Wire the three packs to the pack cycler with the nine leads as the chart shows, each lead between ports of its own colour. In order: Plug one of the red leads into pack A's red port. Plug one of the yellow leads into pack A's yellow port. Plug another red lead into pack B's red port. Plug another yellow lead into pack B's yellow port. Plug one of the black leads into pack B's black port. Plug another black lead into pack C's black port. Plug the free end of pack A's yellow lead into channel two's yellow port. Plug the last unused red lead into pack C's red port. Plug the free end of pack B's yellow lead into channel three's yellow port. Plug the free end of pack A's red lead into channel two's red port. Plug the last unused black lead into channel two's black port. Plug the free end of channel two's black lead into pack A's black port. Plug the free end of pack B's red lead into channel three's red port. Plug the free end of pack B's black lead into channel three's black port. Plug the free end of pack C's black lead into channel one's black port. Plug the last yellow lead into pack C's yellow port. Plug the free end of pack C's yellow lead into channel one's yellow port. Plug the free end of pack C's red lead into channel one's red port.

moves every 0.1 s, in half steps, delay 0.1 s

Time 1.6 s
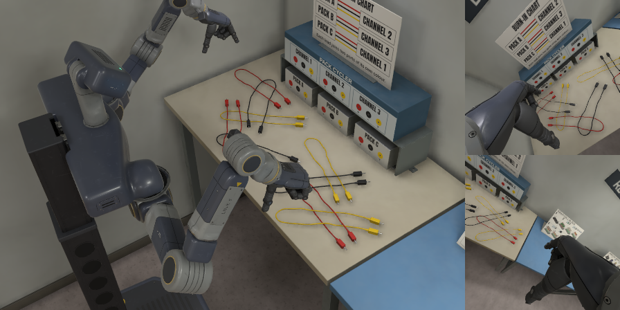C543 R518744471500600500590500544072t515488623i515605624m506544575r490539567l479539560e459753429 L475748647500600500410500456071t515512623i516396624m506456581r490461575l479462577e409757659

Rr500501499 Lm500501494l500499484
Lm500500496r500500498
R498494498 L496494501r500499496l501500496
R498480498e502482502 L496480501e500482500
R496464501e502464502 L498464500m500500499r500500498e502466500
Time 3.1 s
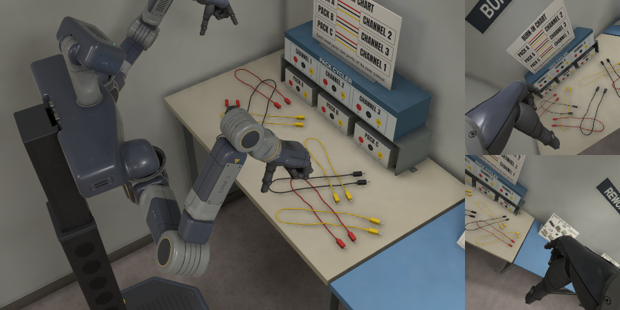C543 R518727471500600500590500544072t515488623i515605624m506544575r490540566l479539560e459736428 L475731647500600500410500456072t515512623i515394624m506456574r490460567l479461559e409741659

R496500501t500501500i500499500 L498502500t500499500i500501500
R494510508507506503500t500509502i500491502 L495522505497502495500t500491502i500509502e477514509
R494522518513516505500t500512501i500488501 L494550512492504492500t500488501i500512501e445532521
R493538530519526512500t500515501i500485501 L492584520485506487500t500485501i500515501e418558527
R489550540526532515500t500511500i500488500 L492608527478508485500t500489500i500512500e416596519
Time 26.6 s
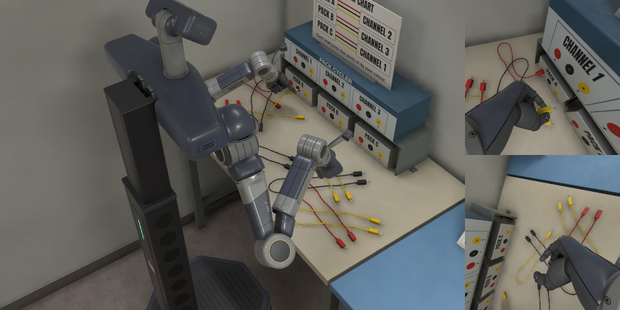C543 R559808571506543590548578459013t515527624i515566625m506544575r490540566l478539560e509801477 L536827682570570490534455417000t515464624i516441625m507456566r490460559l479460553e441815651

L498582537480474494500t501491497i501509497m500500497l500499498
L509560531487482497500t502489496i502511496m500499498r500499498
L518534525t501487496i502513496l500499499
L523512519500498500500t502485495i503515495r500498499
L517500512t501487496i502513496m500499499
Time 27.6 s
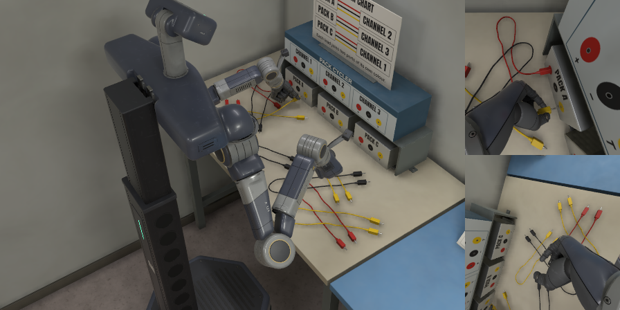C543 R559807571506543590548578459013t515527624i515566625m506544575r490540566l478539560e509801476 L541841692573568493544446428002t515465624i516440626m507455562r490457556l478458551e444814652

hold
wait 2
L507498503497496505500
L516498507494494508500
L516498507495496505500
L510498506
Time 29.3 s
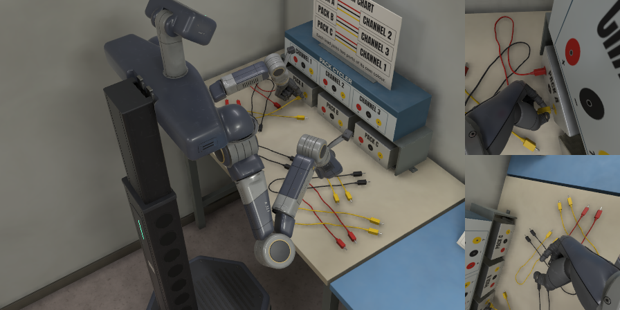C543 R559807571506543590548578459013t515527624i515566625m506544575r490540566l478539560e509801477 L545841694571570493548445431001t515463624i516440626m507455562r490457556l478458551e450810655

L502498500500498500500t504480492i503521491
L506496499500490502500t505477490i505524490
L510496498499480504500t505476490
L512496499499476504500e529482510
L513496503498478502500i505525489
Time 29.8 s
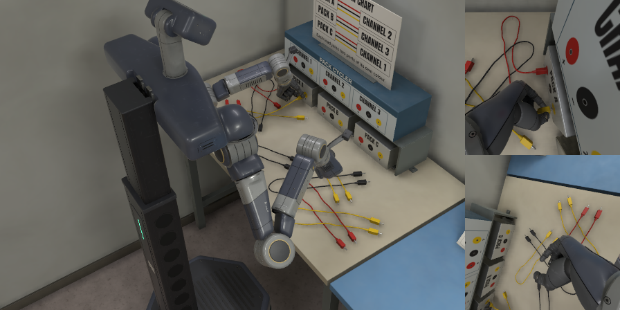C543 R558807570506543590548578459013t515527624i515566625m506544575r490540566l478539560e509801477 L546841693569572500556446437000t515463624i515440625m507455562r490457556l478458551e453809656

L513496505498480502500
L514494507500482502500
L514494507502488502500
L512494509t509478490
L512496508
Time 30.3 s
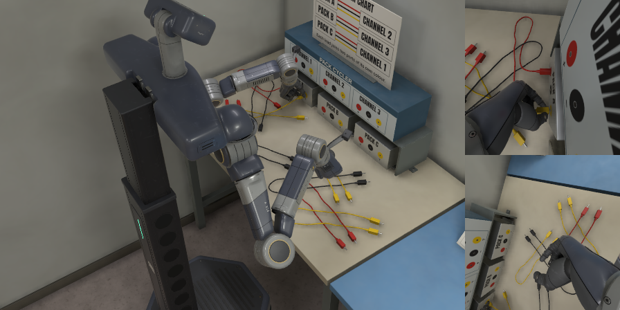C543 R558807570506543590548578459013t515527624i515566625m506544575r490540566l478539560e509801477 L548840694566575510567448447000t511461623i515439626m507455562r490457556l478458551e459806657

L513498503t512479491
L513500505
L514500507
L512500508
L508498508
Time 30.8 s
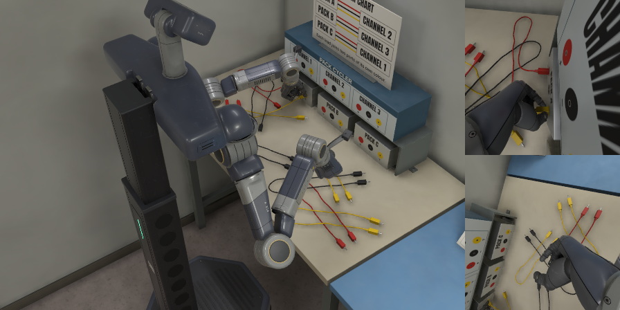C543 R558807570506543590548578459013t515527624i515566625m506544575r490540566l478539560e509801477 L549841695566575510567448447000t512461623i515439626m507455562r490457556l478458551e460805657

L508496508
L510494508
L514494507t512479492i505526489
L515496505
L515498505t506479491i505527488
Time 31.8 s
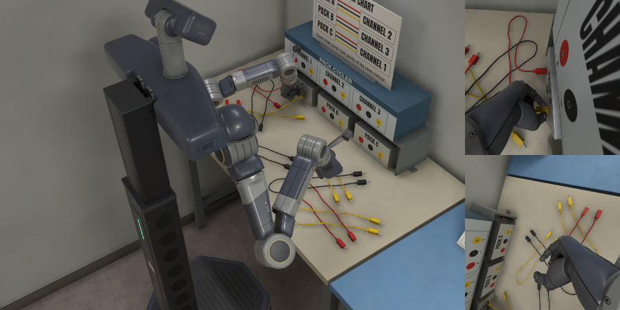C543 R559808571506543590548578459013t515527624i515566625m506544575r490540566l478539560e509801477 L549841695568573505561446442000t511460622i516438626m507455562r490457556l478458551e459806657

L488500492
hold
hold
hold
L498498498500500500500t503478491i503526489
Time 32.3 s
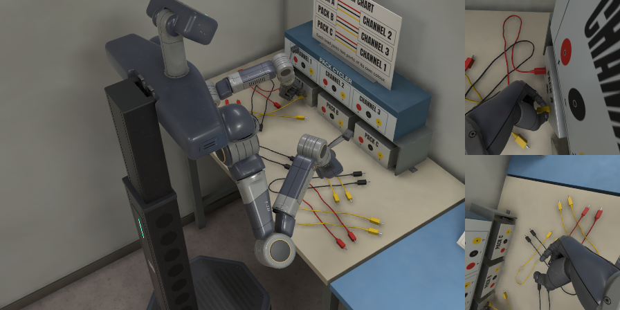C543 R559808571506543590548578459013t515527624i515566625m506544575r490540566l478539560e509801476 L548841695569572501557446439000t514461623i517439626m507455562r490457556l478458551e455808656

hold
hold
L495498497
L498498498
hold
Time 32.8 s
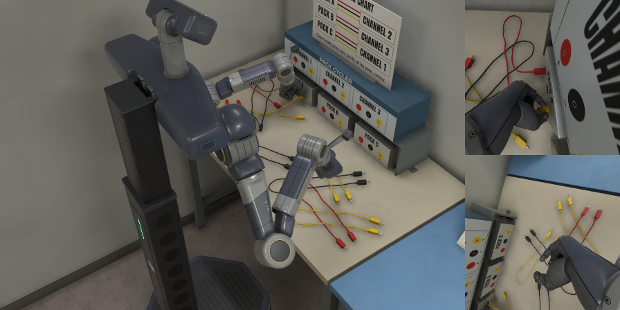C543 R559808571506543590548578459013t515527624i515566625m506544575r490540566l478539560e509801476 L548841695569572502558446439000t513462623i517439626m507455562r490457556l478458551e456808657

Lt505477490
hold
L498498498
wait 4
Lt503487495i501515495
L494498493t500499500i500501500
L492498492t500501500i500499500
Lt499503500i500498500
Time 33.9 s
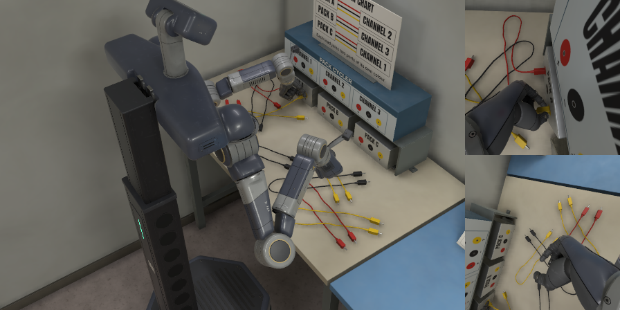C543 R559808571506543590548578459013t515527624i515566625m506544575r490540566l478539560e509801476 L548841695569572502558446439001t513462623i517438626m507455562r490457556l478458551e455808656

Lt499504499i500498499
Lt500508500i500495499m500501502r500501502l500501501
Lt502508501i499495499m500502507r500500504l500502504
Li498497499m499502507r500501503l501503504
Lt502503501i499501500m499501507r500502506l501501505
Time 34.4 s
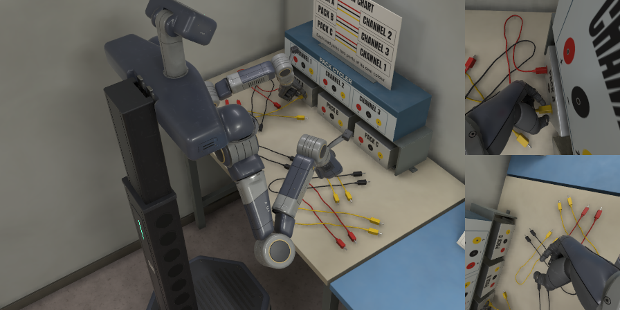C543 R559807570506543590548578459013t515527624i515566625m506544575r490540566l478539560e509801476 L548841694569572501558446439011t513470624i517432625m507456565r490458558l478459552e455808656

R498498498 Li499502500m499500505
R491500506499496496500 L494494499m500500502r500501505l500500503
R479504523495490489500 L490488500m500500502r500500502
R459510546491480479500 L482482500m500499502r500500502l500500502
R440516569487468470500e534504523 L471474498
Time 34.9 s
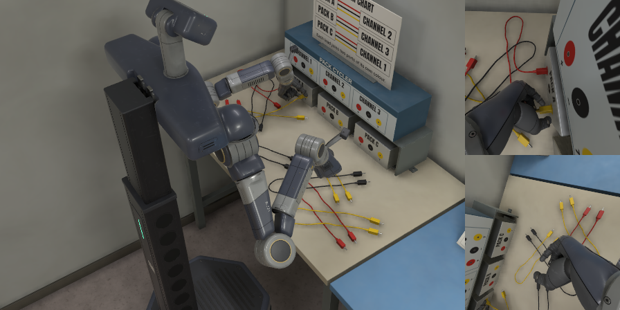C543 R557808573504545589552575460013t515527624i515566625m506544575r490540566l478539560e509802477 L547839694569572502558446439013t515473624i515432625m506457572r490460565l478461558e455808656

R426518582486462464500e551504536 L461468492499504496500l501500501
R422518588486464464500e560512558 L454464480500508492500
R420518588487466468500e563520580 L449464466497510488500
R420520588487468470500e557522598 L443462458496514484500
R422520588487470470500e546524613 L437460449494516481500
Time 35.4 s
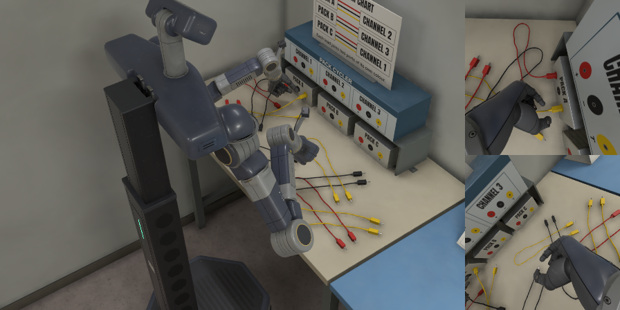C543 R537814595491557582583550474013t515527624i515566625m506544575r490540566l478539560e523805491 L536831690573568498551442436013t515473624i515433625m506456574r490460566l479461559e445813653

R420520588487470470500e533522620 L431456442492516481500
R420520588487468470500e522518624 L428454438490518482500
R418520590487468470500e514508626 L427454439490518484500
R418520589487468470500e509496627 L428454438488518484500
R418520589487466468500e504484624 L433456439484518485500
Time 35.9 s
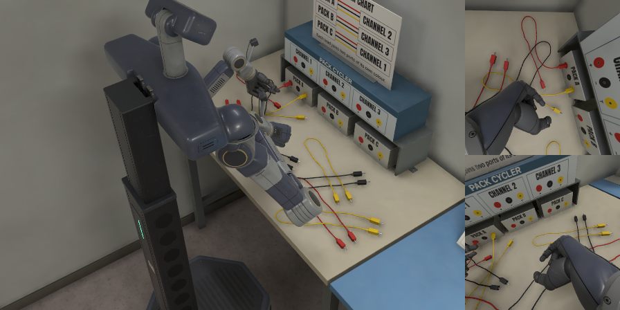C543 R516820620487571569598522496013t515527624i515566625m506544575r490540566l478539560e532810524 L517818674582554481531431435013t515473624i515433625m506456574r490460566l479461559e432822637

R426518579487468472500e497478612 L441462450487516489500
R444512560491476479500e494480583 L457472463490512492500
R465506537495484487500 L474482475493508495500
R485502514 L489492488
hold
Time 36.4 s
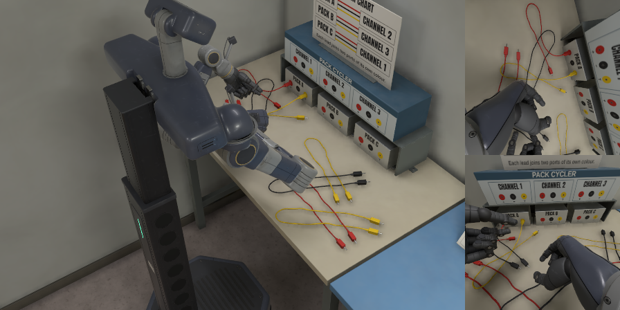C543 R499825638488581558598500519013t515527624i515566625m506544575r490540566l478539560e531805551 L504809662584543466516422440013t515473624i515433625m506456574r490460566l479461559e428824627

hold
hold
B501502500
B503511500
B507523500
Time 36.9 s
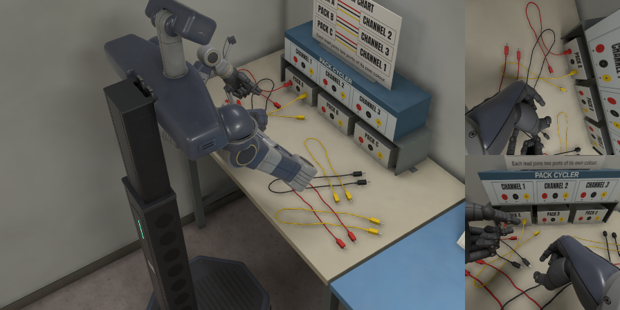C543 R499825639488581558598500520013t515527624i515566625m506544575r490540566l478539560e531805551 L503808661584543466516422440013t515473624i515433625m506456574r490460566l479461559e428824627

B510535500
B513545500
R495500507 B515552501
B516555501
B516555500
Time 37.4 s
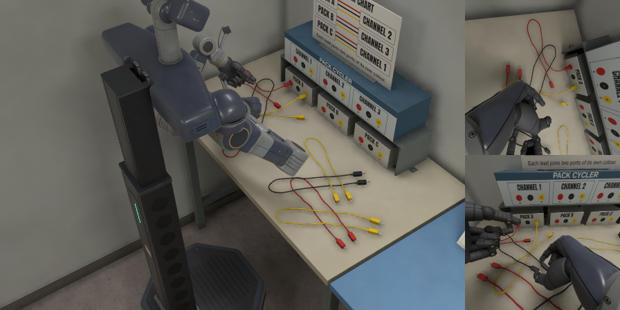C543 R493825659488581558598500520013t515527624i515566625m506544575r490540566l478539560e525805572 L498809682584543466516422440013t515473624i515433625m506456574r490460566l479461559e422824648

B516553500
L501498494500500500500 B514547500
L501498494 B511538500
B508528500
B505516500
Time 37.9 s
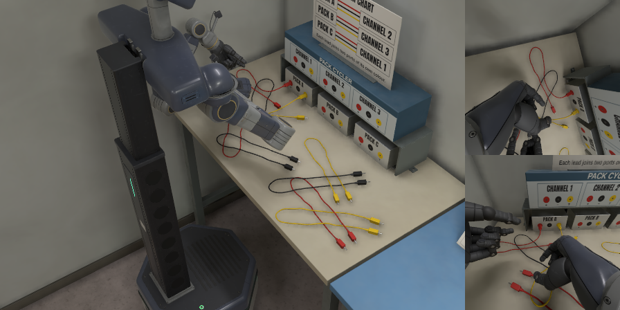C543 R485825688488581557598500520013t515527624i515566625m506544575r490540566l478539560e518805599 L490809710584543465516421440013t515473624i515433625m506456574r490460566l479461559e415824675

hold
hold
hold
hold
hold
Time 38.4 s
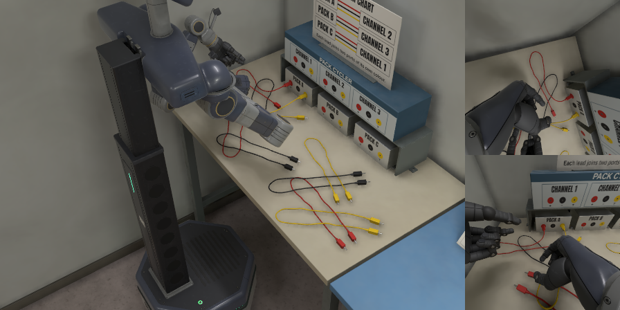C543 R485825690488581558598500520013t515527624i515566625m506544575r490540566l478539560e517805603 L489808712583543466516422440013t515473624i515433625m506456574r490460566l479461559e414824679

hold
L498498498
hold
hold
hold
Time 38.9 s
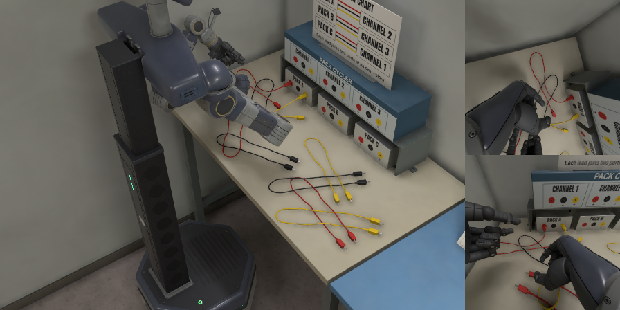C543 R484825691488581558598500520013t515527624i515566625m506544575r490540566l478539560e517805603 L489808713584543466516421440013t515473624i515433625m506456574r490460566l479461559e414824679

R499522496
R500548492
R501562494e495514477
R499564496e494510483
R499546496
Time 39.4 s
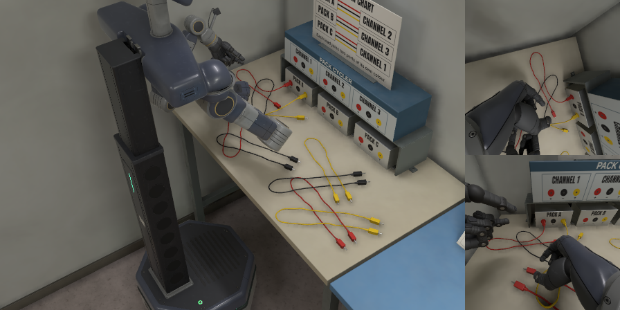C543 R485836690488581558598500520013t515527624i515566625m506544575r490540566l478539560e515808598 L489808713584543466516421440013t515473624i515433625m506456574r490460566l479461559e414824679

R500520498
R500506498
hold
hold
hold
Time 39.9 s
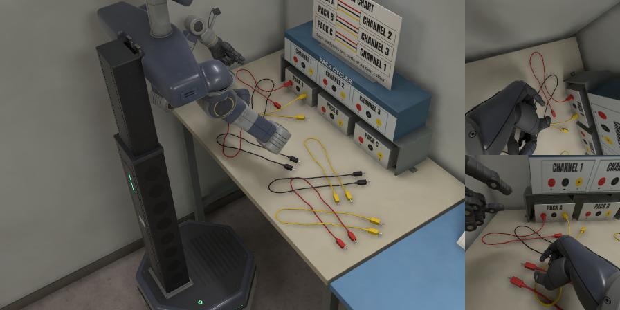C543 R485841690488581558598500520013t515527624i515566625m506544575r490540566l478539560e515809597 L489808713584543466516421440013t515473624i515433625m506456574r490460566l479461559e414824679

R500504508
R501512520
R498520529
R499524531
R499524523
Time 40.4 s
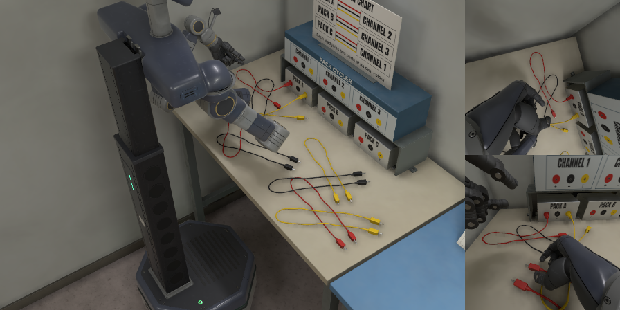C543 R485845696488581558598500520013t515527624i515566625m506544575r490540566l478539560e513809601 L489809713584543466516421440013t515473624i515433625m506456574r490460566l479461559e414824679

R499524513
R497520507e496498511
R497516503
R498508500500500498500
hold
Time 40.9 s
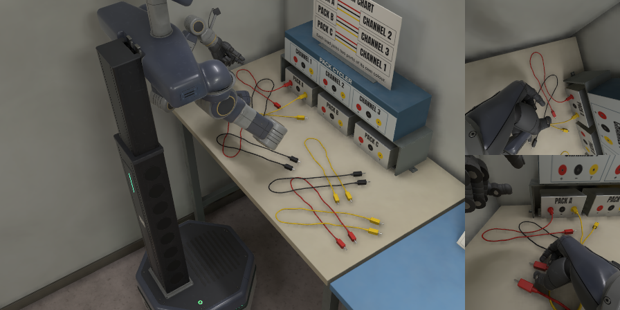C543 R484850699488581558598500520013t515527624i515566625m506544575r490540566l478539560e512809603 L489808713584543466516421440013t515473624i515433625m506456574r490460566l479461559e414824679

hold
Rt499504500i500496500
R500500498t499505500i500495500
Ri500494500
Rt499505500i500494500
Rt499504500i501494500
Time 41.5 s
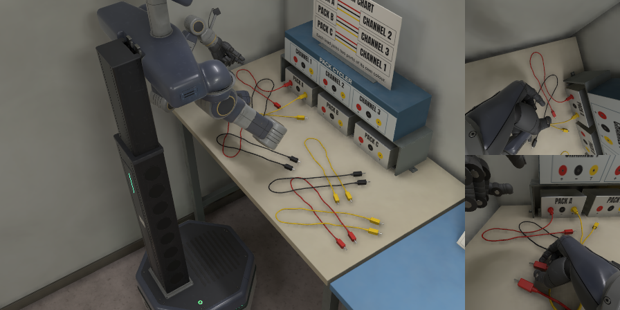C543 R484850699488581558598500520007t516531624i515562626m506543574r490540566l478539560e512809603 L489808713584543466516421440013t515473624i515433625m506456574r490460566l479461559e414824679

R499498496t499504500i501494500
R499490496t500503499i501495499
R502478498500502500500t500510497i501489496m500500497r500500498l501500498
R512462491501508504500t501511496i502489495r500500497
R527450482502518508500t501509497i502492497m500500497l501500497e508496492
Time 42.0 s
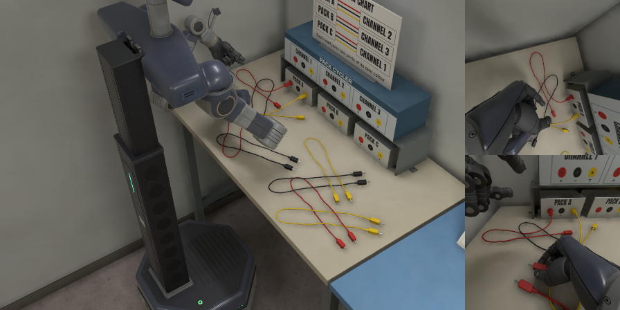C543 R485846698489581558598500519002t515533625i516557626m506544573r490540565l479539559e512809603 L489809713584543466516421440013t515473624i515433625m506456574r490460566l479461559e414824679

R554448465504536516500i501493497m500500497r500500497e508502480
R581452451505550523500t501509497i501492497m500500497r500500497l501500498e504510464
R598466443506556527500t501511497i501489496m500500497r500500497l501500498e501516451
R603478440508556527500t501513496i502487495m500500497r500500497l500500498e496518446
R605490437508554525500t501515496i502486495m500500497l500500498e491518443
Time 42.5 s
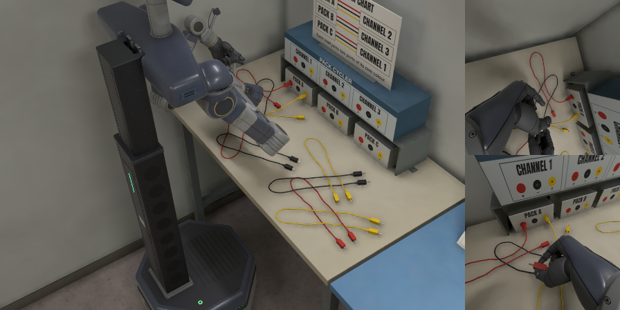C543 R502835689497577563597517484002t516533624i516557625m506544569r490540561l479539555e513810595 L489808713584543466516421440013t515473624i515433625m506456574r490460566l479461559e414824679

R605498437509552523500t502516495i503484494m500500497r500501497l500500498e488518445
R605502437511552522500t502514496i503486495m500500497l500501498e485516450
R605506439511552522500t501512496i502487495m500500497e484512458
R601516440513552522500t501507498i501492498r500501499l500501499e482510467
R596528445513550520500m500501498l500501499e484510475
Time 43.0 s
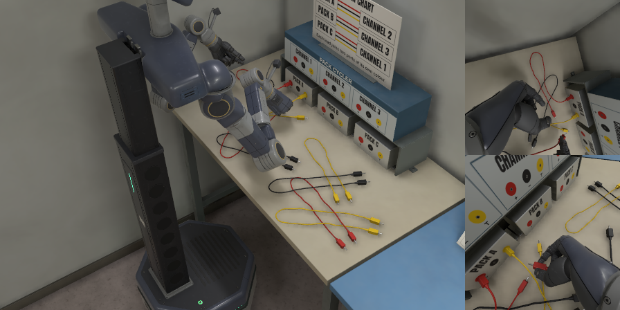C543 R532834672513572568572541443002t516534624i517558625m506544564r490541557l479540552e509815581 L489808713584543466516421440013t515473624i515433625m506456574r490460566l479461559e414824679

R585528460511540514500r499501499e493504487
R569522478509528510500i501491497r499501499l500501499
R551512497503516505500r499501499
R533506511r500502499
R517502512i501492497
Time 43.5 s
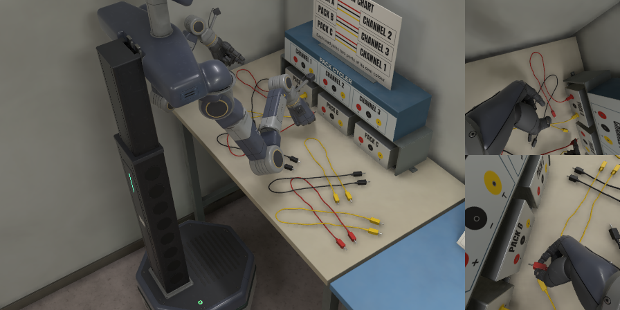C543 R554841663527568568544554428003t516533624i516558626m506545562r490542556l478542551e509815578 L489808713584543466516422440013t515473624i515433625m506456574r490460566l479461559e414824679

R508498506r500501500
hold
hold
hold
hold
hold
